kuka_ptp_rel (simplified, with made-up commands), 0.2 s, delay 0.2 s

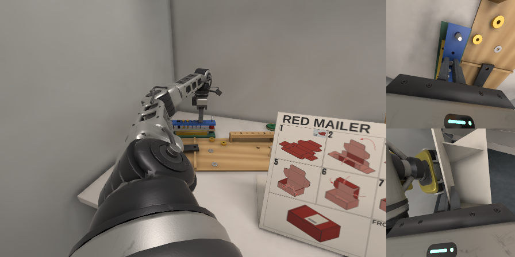R joints 130 50 -117 126 -31 74 -25, 242 -111 174, -46 35 -81, 87 0 -49, 3. L joints 54 86 -38 49 -103 101 -55, 290 712 95, -1 0 -100, -28 -96 0, 10. Torso joints 325. Base. Head 74 29. Camera 66 87 405, 25 84 -48, 96 -28 0

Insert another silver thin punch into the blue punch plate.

R: GRIP(0.0)
L: GRIP(0.0)
